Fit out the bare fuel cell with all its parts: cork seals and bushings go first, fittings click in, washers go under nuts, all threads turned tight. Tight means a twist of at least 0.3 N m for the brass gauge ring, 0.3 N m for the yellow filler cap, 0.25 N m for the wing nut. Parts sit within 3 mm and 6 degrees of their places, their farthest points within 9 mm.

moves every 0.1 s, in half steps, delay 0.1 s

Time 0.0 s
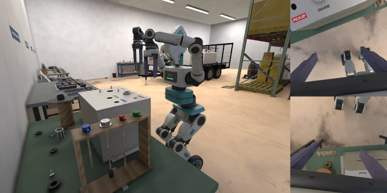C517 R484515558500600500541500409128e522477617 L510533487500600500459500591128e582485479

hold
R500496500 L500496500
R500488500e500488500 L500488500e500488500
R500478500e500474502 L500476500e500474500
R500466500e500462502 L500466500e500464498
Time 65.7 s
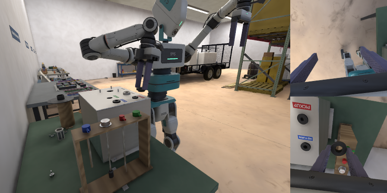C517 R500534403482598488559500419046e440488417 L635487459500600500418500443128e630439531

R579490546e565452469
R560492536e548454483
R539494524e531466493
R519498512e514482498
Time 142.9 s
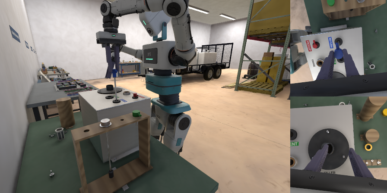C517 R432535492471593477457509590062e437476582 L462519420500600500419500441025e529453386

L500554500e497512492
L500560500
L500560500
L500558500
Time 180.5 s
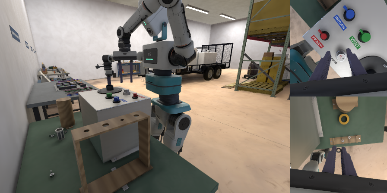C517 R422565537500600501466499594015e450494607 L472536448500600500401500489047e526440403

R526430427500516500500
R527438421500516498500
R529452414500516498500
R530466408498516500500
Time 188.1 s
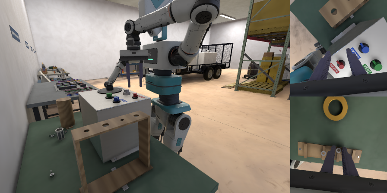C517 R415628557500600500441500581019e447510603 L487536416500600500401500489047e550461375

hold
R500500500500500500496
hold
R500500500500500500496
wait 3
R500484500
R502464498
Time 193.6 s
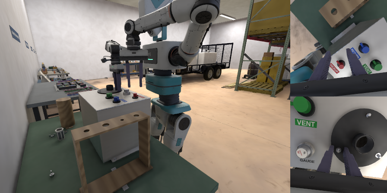C517 R453555475501600499441501581029e430478546 L487536416500600500401500489047e550461375

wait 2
R500484500
R500466504500500500503
R498444516
R492430533
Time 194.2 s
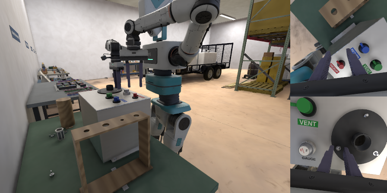C517 R453548476500600499441501581032e431475549 L487536416500600500401500489047e550461375

R478436557
R466456576502500500500
R457480587e512502591
R452502592
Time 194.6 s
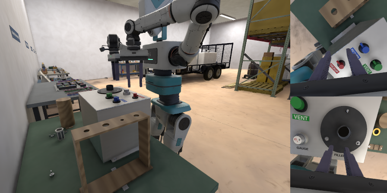C517 R446538491500600499441501581032e433473566 L487536416500600500401500489047e550461375

R450516592
R450526590
R451534586
R453542582
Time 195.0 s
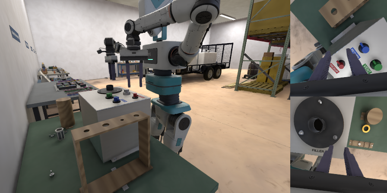C517 R435543511501600499441501581032e437481586 L487536416500600500401500489047e550461375

R456552577
R462564575e533534559
R467574566
R474582557
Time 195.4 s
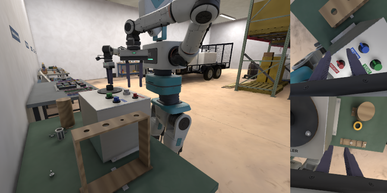C517 R427557527501600500441501581032e444489600 L487536416500600500401500489047e550461375

R481588548
R487592544
R492596541
R496598539500500502500
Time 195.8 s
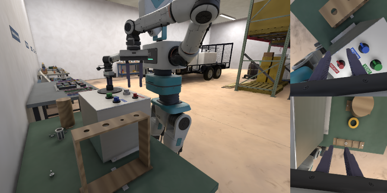C517 R424577537501600500441500581032e449497606 L487536416500600500401500489047e550461375

R500598534
R502598534
R502598534e502516502
R502598532
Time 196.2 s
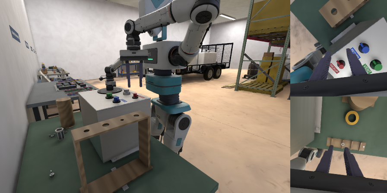C517 R424599545501600500441500581032e451502608 L487536416500600500401500489047e550461375

R501594530
R503586528
R502564520
R502542514
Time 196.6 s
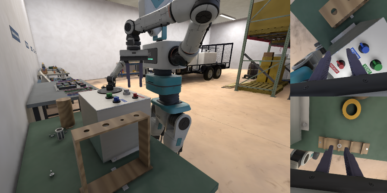C517 R424617550501600500441500581032e449506606 L487536416500600500401500489047e550461375

R501520506
R500506502
hold
hold
R500510500
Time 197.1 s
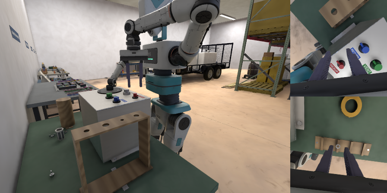C517 R424620551500600500441500581032e449507606 L487536416500600500401500489047e550461375

R500520498
R502528498
R502530500
R500526500
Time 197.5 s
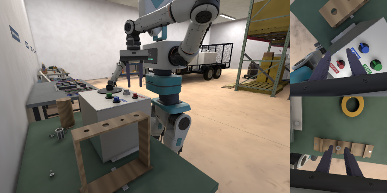C517 R424625551500600500441500581032e447509604 L487536416500600500401500489047e550461375

R500520500e491504489
R500512498
hold
hold
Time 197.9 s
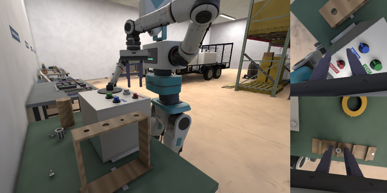C517 R424628551500600500441500581032e446510602 L487536416500600500401500489047e550461375

R500498502500500502496
hold
R500500500500500500500
hold
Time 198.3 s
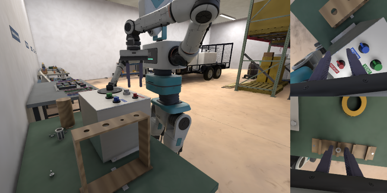C517 R424628551499600500441499581032e446510602 L487536416500600500401500489047e550461375

hold
R500500500500500500496
hold
R500500500500500500496
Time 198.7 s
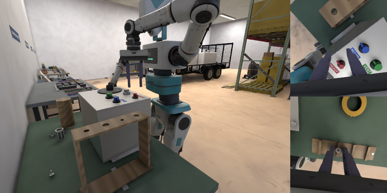C517 R424628551500600500441500581024e446510602 L487536416500600500401500489047e550461375

hold
R500500500500500500496
hold
R500500500500500500496
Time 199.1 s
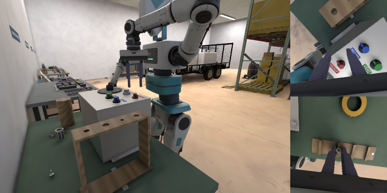C517 R424628551500600500441500581015e446510602 L487536416500600500401500489047e550461375

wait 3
R500500500500500500496
hold
hold
R500484500
R500466498
R500446496
R497432492
